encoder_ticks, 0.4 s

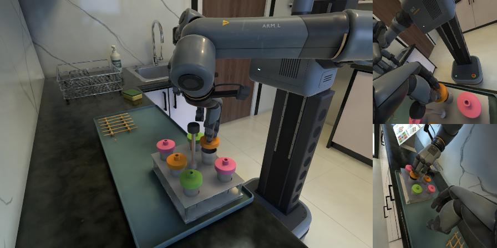R joints 54 75 -42 140 68 -71 46, 483 -93 195, 2 0 -100, 84 54 1, 30, tips 16 23 124, 26 70 124, 6 70 125, -13 40 66. L joints 90 53 -79 81 137 -93 -96, 545 116 147, 0 0 -100, 78 62 0, 5, tips 17 -35 124, 24 -56 124, 6 -57 124, -13 -42 56. Torso joints 628. Base. Camera 851 463 428, -49 -73 -48, -82 57 -2
2661,2896,1573,3643,2823,1242,2568,30,16,23,124,26,70,124,6,70,125,-13,40,66,3072,2653,1148,2966,3606,995,959,5,17,-35,124,24,-56,124,6,-57,124,-13,-42,56,628,0,0,2048

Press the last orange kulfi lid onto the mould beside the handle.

2661,2895,1572,3642,2822,1241,2569,30,16,23,124,25,70,124,6,71,125,-13,40,66,3065,2665,1146,2993,3590,1022,957,0,18,-45,121,24,-51,123,6,-52,122,-13,-42,56,628,0,0,2048
